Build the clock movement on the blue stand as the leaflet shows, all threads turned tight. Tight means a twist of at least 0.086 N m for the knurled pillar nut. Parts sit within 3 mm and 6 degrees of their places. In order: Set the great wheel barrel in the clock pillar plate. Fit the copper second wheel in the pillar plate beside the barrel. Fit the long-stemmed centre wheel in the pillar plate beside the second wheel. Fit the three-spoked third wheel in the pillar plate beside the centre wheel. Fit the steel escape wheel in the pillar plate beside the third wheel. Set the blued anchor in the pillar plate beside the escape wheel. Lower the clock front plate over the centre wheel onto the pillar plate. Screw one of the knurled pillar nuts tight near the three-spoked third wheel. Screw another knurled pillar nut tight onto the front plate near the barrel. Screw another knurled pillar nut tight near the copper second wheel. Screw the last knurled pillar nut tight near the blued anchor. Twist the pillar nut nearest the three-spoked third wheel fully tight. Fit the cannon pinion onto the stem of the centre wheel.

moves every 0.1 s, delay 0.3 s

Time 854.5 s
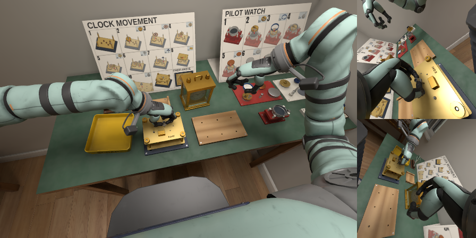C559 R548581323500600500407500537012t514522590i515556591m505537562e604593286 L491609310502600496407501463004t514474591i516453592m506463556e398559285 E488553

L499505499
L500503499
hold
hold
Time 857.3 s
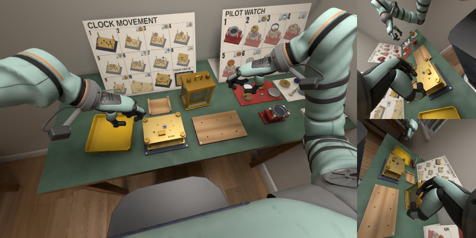C559 R548581323500600500407500537012t514522590i515556591m505537562e604593286 L469586298502600498407501463011t515477591i515444591m505464562e379541266 E488553

hold
hold
hold
hold
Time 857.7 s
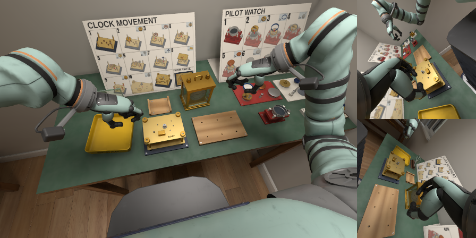C559 R548581323500600500407500537012t514522590i515556591m505537562e604593286 L468585298502600497407501463011t515477591i515444591m505464562e378540264 E488553

hold
hold
hold
hold
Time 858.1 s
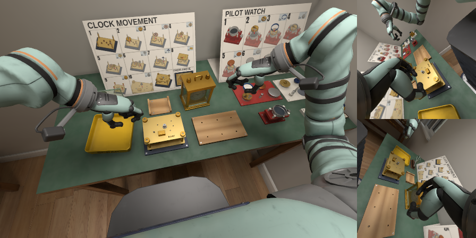C559 R548581323500600500407500537012t514522590i515556591m505537562e604593286 L469585298502600497407501463011t515477591i515444591m505464562e378540265 E488553

done
